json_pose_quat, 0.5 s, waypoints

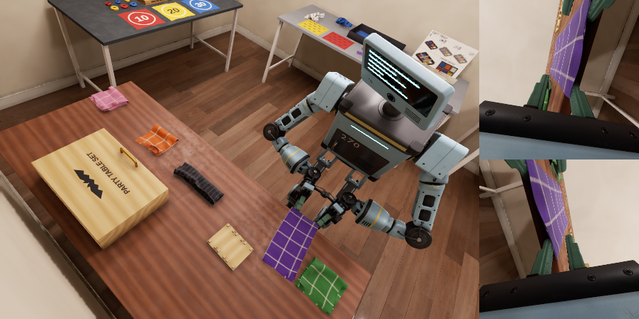R 442 -45 12, 97 23 -11, 11 1 99, 23. L 442 65 14, 97 -20 -10, -11 -1 -99, 35. Base. Camera 1169 -27 1005, -57 -30 -76, -64 75 19
{"right": {"position": [0.442, -0.045, 0.012], "rotation": [0.411, 0.467, 0.581, 0.525], "gripper": 0.023}, "left": {"position": [0.442, 0.065, 0.014], "rotation": [0.414, -0.477, 0.568, -0.527], "gripper": 0.035}, "base": [0.000, 0.000, 0.000]}

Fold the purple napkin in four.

{"right": {"position": [0.442, -0.045, 0.008], "rotation": [0.408, 0.469, 0.582, 0.524], "gripper": 0.014}, "left": {"position": [0.441, 0.065, 0.010], "rotation": [0.410, -0.480, 0.571, -0.524], "gripper": 0.026}}
